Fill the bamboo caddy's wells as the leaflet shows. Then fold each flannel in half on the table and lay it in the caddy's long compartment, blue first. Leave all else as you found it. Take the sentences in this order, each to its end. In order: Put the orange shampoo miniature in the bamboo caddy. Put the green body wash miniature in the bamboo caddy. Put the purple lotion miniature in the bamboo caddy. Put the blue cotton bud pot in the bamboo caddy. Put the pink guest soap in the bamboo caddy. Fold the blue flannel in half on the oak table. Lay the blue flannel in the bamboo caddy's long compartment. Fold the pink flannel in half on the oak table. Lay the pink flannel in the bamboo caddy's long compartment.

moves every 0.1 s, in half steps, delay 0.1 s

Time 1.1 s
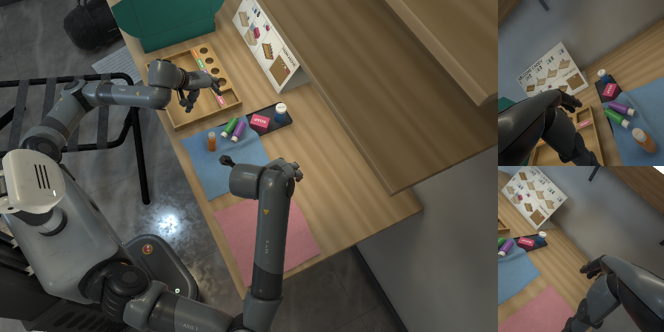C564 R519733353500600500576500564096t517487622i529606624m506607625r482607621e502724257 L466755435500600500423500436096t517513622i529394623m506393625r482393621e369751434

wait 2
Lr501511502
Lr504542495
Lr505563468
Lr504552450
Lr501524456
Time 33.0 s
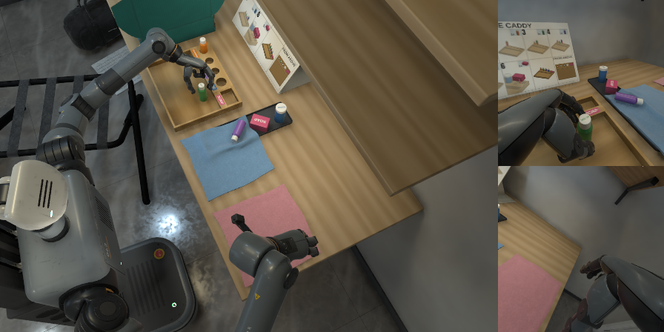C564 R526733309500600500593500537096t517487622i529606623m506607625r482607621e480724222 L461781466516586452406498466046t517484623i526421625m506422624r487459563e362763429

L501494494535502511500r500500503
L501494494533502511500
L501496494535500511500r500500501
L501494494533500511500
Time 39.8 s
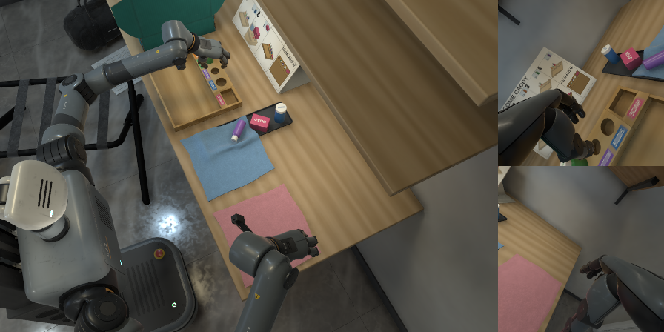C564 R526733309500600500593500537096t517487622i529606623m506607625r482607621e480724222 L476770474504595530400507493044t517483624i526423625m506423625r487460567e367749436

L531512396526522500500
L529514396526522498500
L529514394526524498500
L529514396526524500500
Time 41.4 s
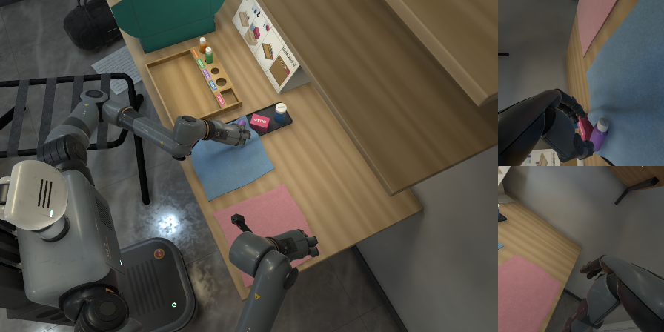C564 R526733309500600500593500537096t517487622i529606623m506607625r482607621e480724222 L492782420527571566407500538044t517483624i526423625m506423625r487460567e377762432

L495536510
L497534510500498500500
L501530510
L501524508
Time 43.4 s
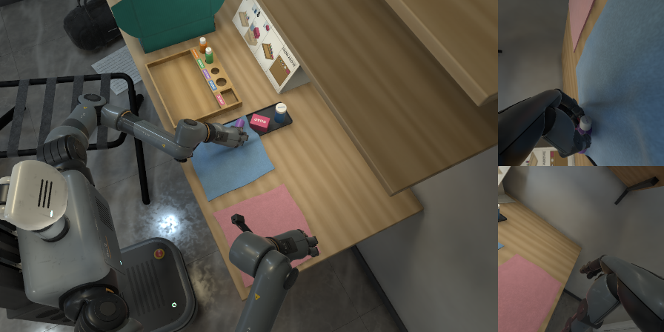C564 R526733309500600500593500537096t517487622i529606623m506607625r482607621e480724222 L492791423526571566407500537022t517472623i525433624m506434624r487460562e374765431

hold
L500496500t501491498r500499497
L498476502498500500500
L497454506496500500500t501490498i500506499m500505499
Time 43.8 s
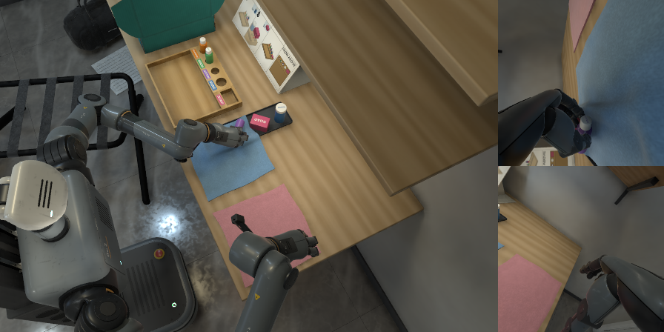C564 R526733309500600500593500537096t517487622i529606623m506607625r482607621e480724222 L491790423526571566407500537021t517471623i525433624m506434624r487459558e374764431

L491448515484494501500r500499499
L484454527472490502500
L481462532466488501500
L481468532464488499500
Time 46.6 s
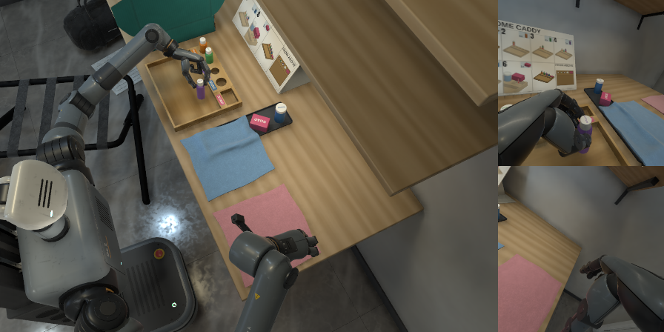C564 R526733309500600500593500537096t517487622i529606623m506607625r482607621e480724222 L460776466523571433406500467021t517471623i525433624m506434624r487458557e364763430

hold
hold
hold
L498502500504500496500
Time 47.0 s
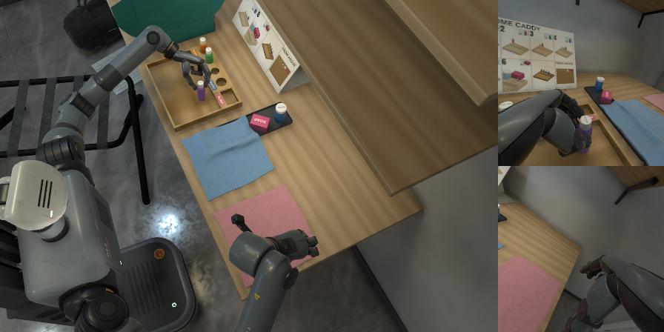C564 R526733309500600500593500537096t517487622i529606623m506607625r482607621e480724222 L460776466523571434406500467021t517471623i525433624m506434624r487458557e364763430

L498504500509500493500
L498506498511500491500
L498506498511500491500
L498512500
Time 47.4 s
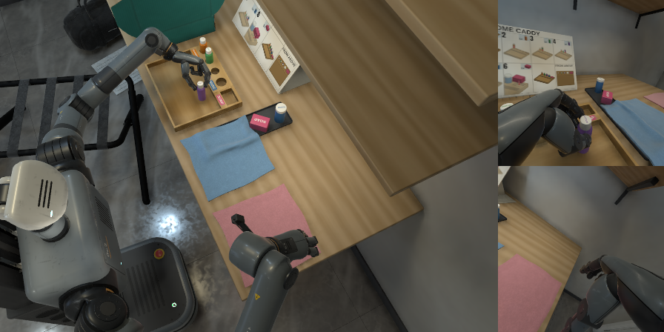C564 R526733309500600500593500537096t517487622i529606623m506607625r482607621e480724222 L460777466527574438406507467021t517471623i525433624m506434624r487458557e361765428

L500516500502500498500
hold
hold
hold
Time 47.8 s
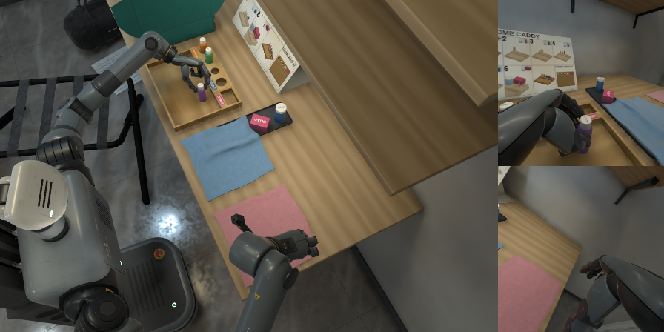C564 R526733309500600500593500537096t517487622i529606623m506607625r482607621e480724222 L460779466528574440406509467021t518471623i525433625m506434624r487458557e361766427

L500502500t500495499i500503499m500503499
Lt501500500i500501500m500501500
Lt500501500i500499500m500499500
Lt500502500i500498500m500498500
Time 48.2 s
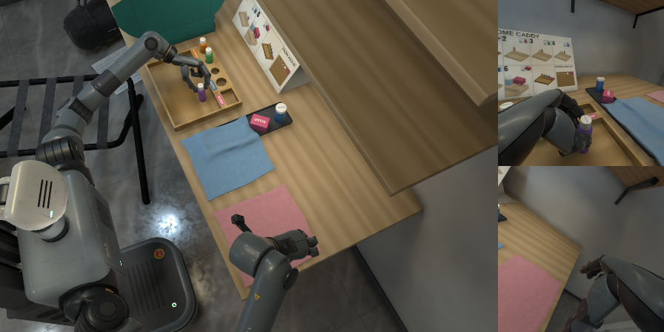C564 R526733308500600500593500537096t517487622i529606623m506607625r482607621e480724222 L460779466528575440406509467022t518472624i525432625m506434625r487458557e361766427

Lt499502500i500498500m500497500
Lt500503500i500497500m500497500
Lt500509500i501491500m500492500r500501503
Lt499511500i501488500m500490500r500501505
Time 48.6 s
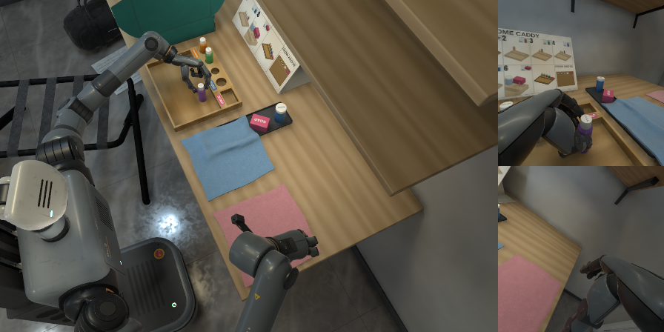C564 R526733309500600500593500537096t517487622i529606623m506607625r482607621e480724222 L460780466528575440406509467028t518475624i526429625m506431625r487458557e361766427

Li501493500r500502506
L500498500i500499500r500500506
Lr500500504
Li500501500r500500503
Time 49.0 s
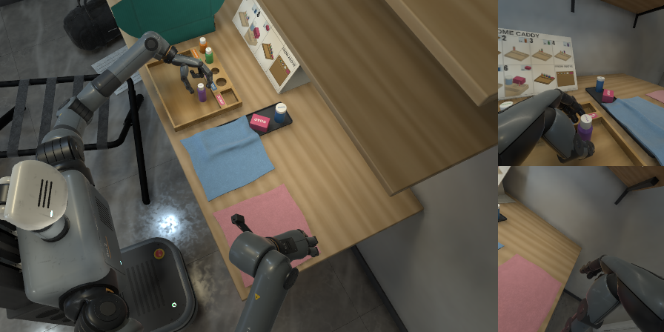C564 R526733309500600500593500537096t517487622i529606623m506607625r482607621e480724222 L460780466528575440406509467047t517485624i526421625m506421625r487460564e361766427

hold
hold
hold
hold
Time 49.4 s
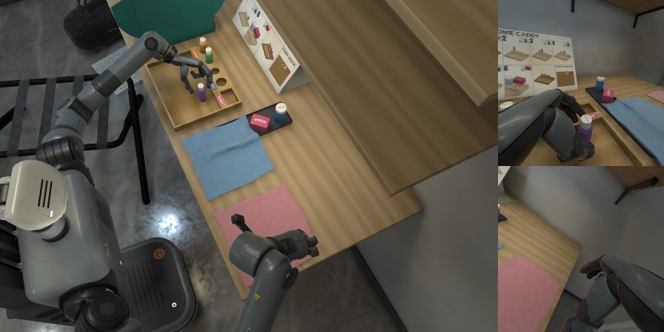C564 R526733309500600500593500537096t517487622i529606623m506607625r482607621e480724222 L460779466528575440406509467047t517485624i526421625m506421625r487460566e361766427

L500500498504500502500
L500498498512498505500
L500498496521498510500
L501496492529496515500
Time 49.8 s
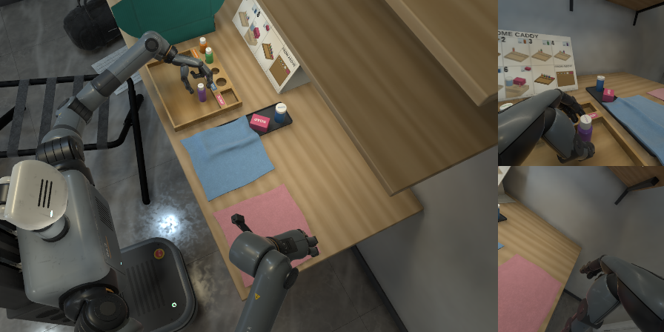C564 R526733309500600500593500537096t517487622i529606623m506607625r482607621e480724222 L460779466527579444406508467047t517485624i526421625m506421625r487460566e359765428

L501496492533496517500e473472508
L503496492533496517500
L503496492535496517500
L503498492534496519500
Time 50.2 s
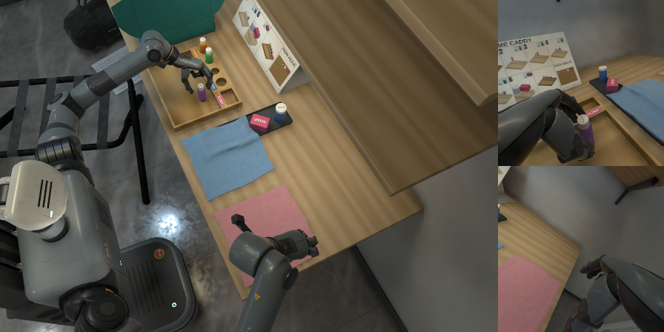C564 R526733309500600500593500537096t517487622i529606623m506607625r482607621e480724222 L460780465516594469406504465047t517485624i526421625m506421625r487460566e354759429

L503498490534496519500
L503498490535496517500
L503498492531498515500
L503500494523498512500
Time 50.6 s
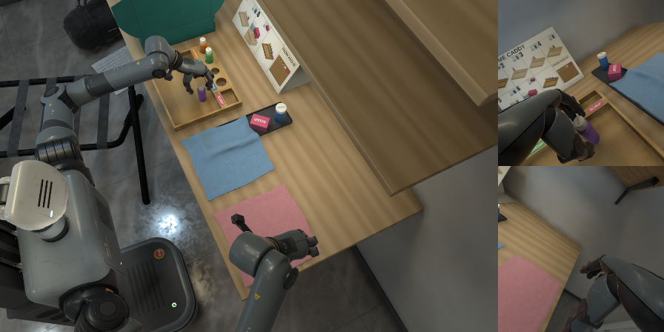C564 R526733309500600500593500537096t517487622i529606623m506607625r482607621e480724222 L461780464505599491407501464047t517485624i526421625m506421625r487460566e353753431

L500500496513498507500
L500500498506500503500
hold
hold
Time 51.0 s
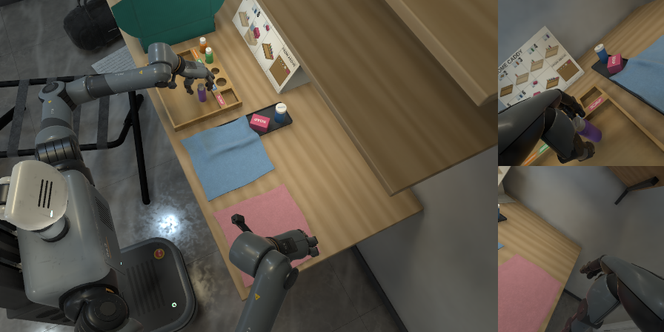C564 R526733309500600500593500537096t517487622i529606623m506607625r482607621e480724222 L461780463500600500407500463047t517485624i526421625m506421625r487460566e353751432

L502498498t500497500i500503500m500503500
Lt500491500i499509500m500509500
Lt500488500i499512500m500512500
Lt500492500i499508500m500508500
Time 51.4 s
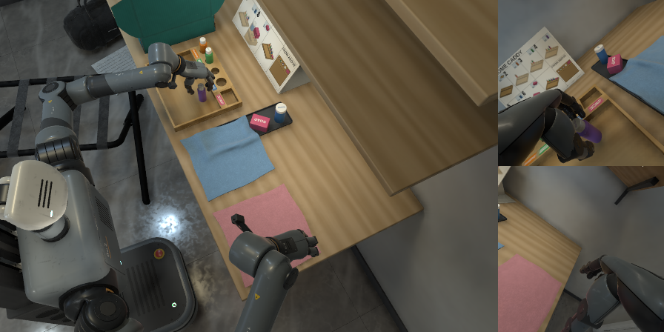C564 R526733309500600500593500537096t517487622i529606623m506607625r482607621e480724222 L461780463500600500407500463032t517478624i526429625m506429625r487460566e353751432

Lt500496499i500502499m500502499
Lt501500500i500503500m500502500
Lt500499500
Lt500495499i500505499m500504499r500500498
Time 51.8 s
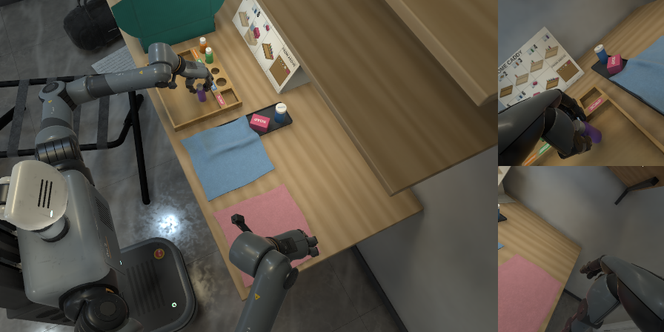C564 R526733309500600500593500537096t517487622i529606623m506607625r482607621e480724222 L461780463500600500407500463026t517475623i525433625m506432625r487460566e353751432

Lt500493499r500500497
hold
Lt501492498i500503499m500503499r500500497
Lr500500497
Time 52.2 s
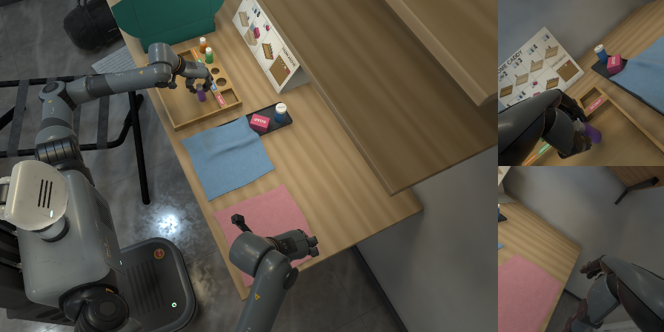C564 R526733309500600500593500537096t517487622i529606623m506607625r482607621e480724222 L461780463500600500407500463024t517474623i525434624m506434624r487460564e353751432

L500496500i500504499m500504499
L502478500r500500497
L503460506
L511456531r500499497
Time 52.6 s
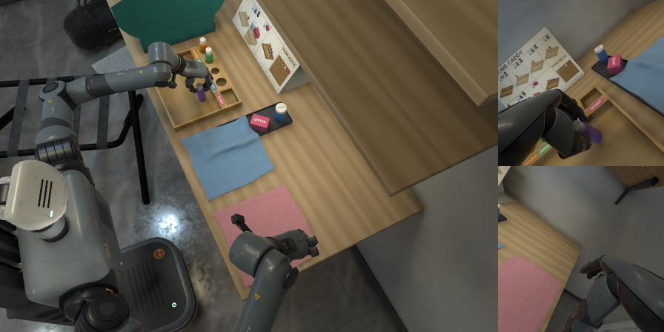C564 R526733309500600500593500537096t517487622i529606623m506607625r482607621e480724222 L461777463500600500407500463023t517474623i525434624m506434624r487460560e354750433

L521462558
L527474577
L531488583t501492498i500505499r500499499
L531496585500500500500t501491498m500505499
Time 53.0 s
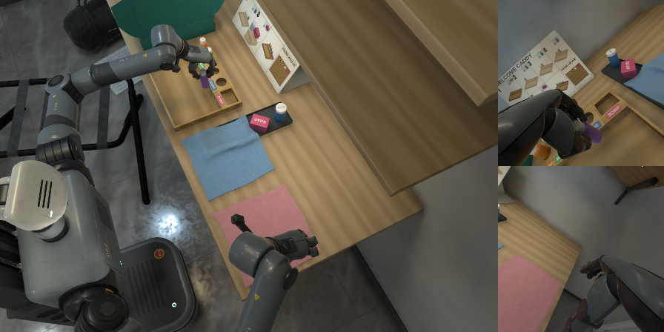C564 R526733309500600500593500537096t517487622i529606623m506607625r482607621e480724222 L466770477500600500407500463023t517474623i525434624m506434624r487459558e364745437

L529500579t501490498i500506499r500499499
L523508558r500499499
L515514537
L506510519
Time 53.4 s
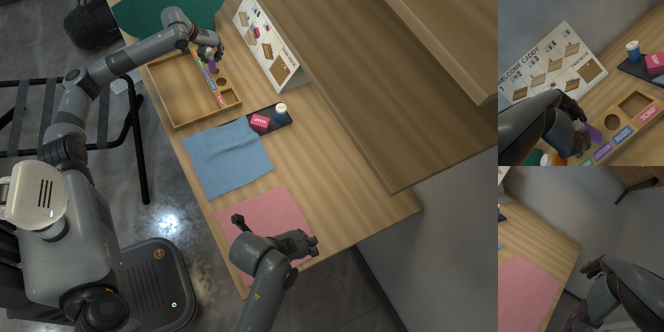C564 R526733309500600500593500537096t517487622i529606623m506607625r482607621e480724222 L471770493500600499407499463023t517474623i525434625m506434625r486457557e375744439

L501504506
L500500500500502500500
L500500498
hold
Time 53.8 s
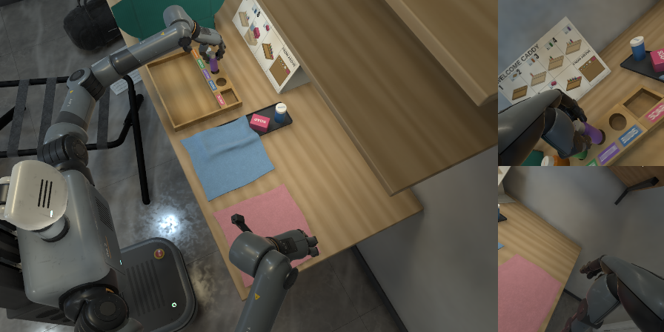C564 R526733309500600500593500537096t517487622i529606623m506607625r482607621e480724222 L471771494500600500407500463023t517474623i525434625m506434625r486457556e376744439

hold
hold
L502506496504500504500
L507512493505500507500
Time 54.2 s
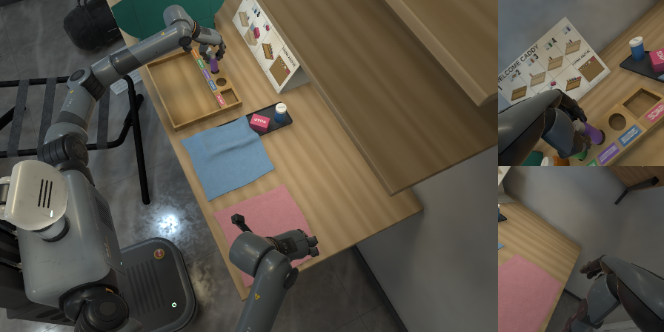C564 R526733309500600500593500537096t517487622i529606623m506607625r482607621e480724222 L471771494499600500407499463023t517474623i525434625m506434625r486457556e376744439

L506514497
L506516501
L502526502
L498532500
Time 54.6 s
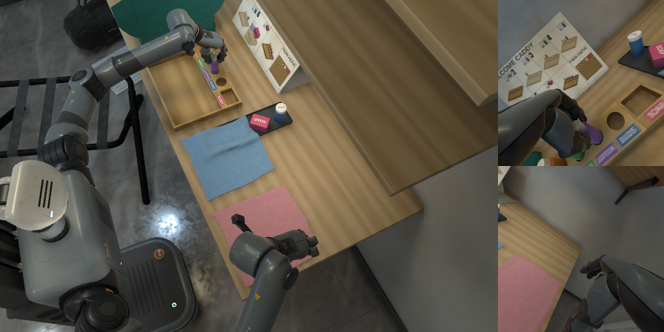C564 R526733309500600500593500537096t517487622i529606623m506607625r482607621e480724222 L473775494497600502407498464023t517474623i525434625m506434625r486457556e377746439

L498524500
hold
hold
hold
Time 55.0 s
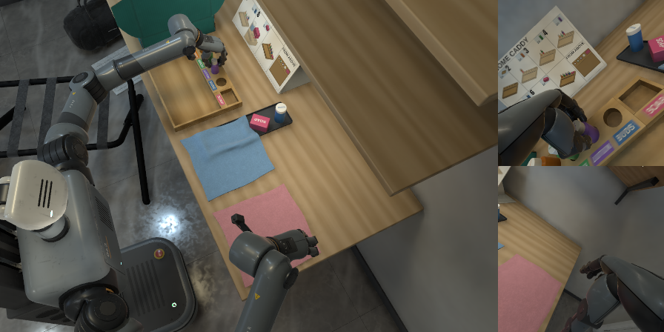C564 R526733309500600500593500537096t517487622i529606623m506607625r482607621e480724222 L473779494497600502407498464023t517474623i525434625m506434625r486457556e377747438

hold
L500500500t501493498i500504499m500504498
L500502500t500498500i500501500m500501500
Lt500501500i500499500m500499500
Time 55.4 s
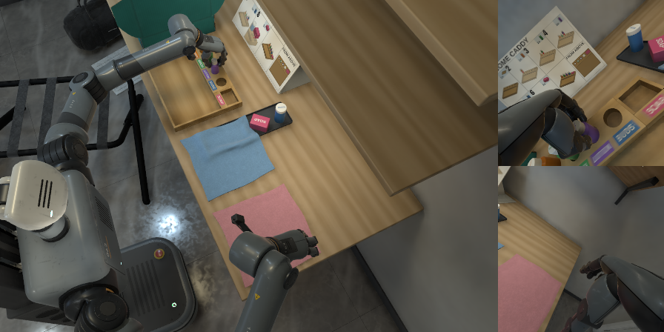C564 R526733309500600500593500537096t517487622i529606623m506607625r482607621e480724222 L473779494497600502407498463023t517474623i525434625m506434624r486457556e377747438

Lt500501500m500498500
Lt500502500i500498500m500498500
L500498500t500502500i500497500m500497500
L500476500t500505500i501493500m500494500r500501502
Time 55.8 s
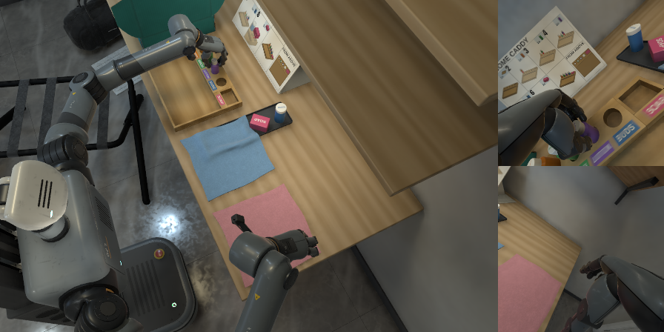C564 R526733309500600500593500537096t517487622i529606623m506607625r482607621e480724222 L473779494497600502407498464027t517476623i525432625m506432625r486457556e377747438

L500450498t500510500i501489500m500489500r500501505
L509428491500496500500t500515500i501485500m500485500r500503506
L522420480500494500500t500518500i502483500m500483500r500502506
L546446460500488500500t500512500r500501505
